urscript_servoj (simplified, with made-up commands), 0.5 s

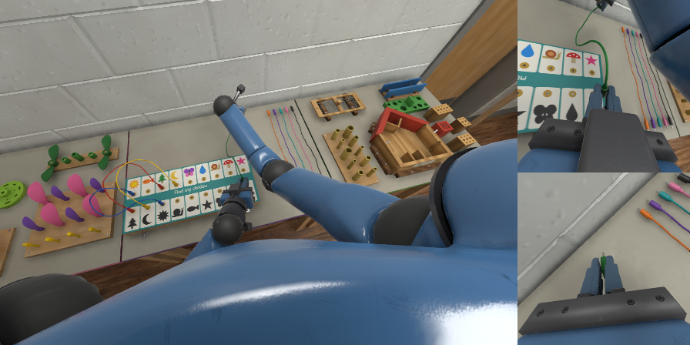R joints -22 39 59 -28 -69 -122, 747 -51 103, 59 -23 -77, -50 -86 -12, 11. L joints -55 -21 135 -32 -67 51, 378 -18 146, 79 -28 -55, -18 -96 23, 11. Torso joints 603. Base. Camera 92 -13 769, 45 -9 -89, -20 -98 0
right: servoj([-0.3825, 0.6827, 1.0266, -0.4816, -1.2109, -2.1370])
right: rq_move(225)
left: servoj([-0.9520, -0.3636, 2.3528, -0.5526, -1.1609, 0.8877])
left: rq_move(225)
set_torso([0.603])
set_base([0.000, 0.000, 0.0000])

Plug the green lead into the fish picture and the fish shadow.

right: servoj([-0.5496, 0.8649, 0.9847, -0.3113, -1.6426, -1.7795])
right: rq_move(255)
left: servoj([-0.9593, -0.4788, 2.3808, -0.8511, -1.0148, 1.3177])
left: rq_move(255)
set_base([0.000, 0.000, 0.0003])
